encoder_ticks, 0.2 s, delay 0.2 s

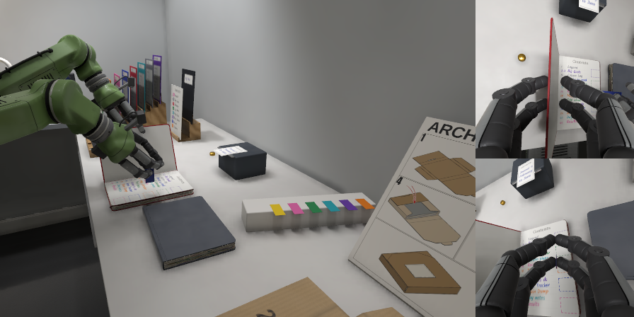R joints -33 -45 88 56 5 -63 154, 527 41 101, 68 24 -69, -5 -93 -36, 0, tips 18 -5 146, 18 8 146, -18 8 146, -18 -5 147. L joints 15 -35 77 75 56 -111 122, 521 226 136, 48 -23 -85, 3 -96 27, 15, tips 18 15 147, 18 -15 146, -18 -15 146, -18 15 146. Torso joints 679. Base. Camera 386 -660 379, 44 82 -35, 88 -47 2
1673,1535,3044,2686,2102,1330,3804,0,18,-5,146,18,8,146,-18,8,146,-18,-5,147,2217,1652,2919,2902,2689,780,3436,15,18,15,147,18,-15,146,-18,-15,146,-18,15,146,679,0,0,2048

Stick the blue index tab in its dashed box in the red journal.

1611,1502,3040,2696,2070,1304,3820,0,18,-3,145,18,3,145,-18,4,145,-18,1,145,2217,1652,2918,2902,2689,781,3435,14,18,15,147,18,-15,146,-18,-15,146,-18,15,146,679,0,0,2048
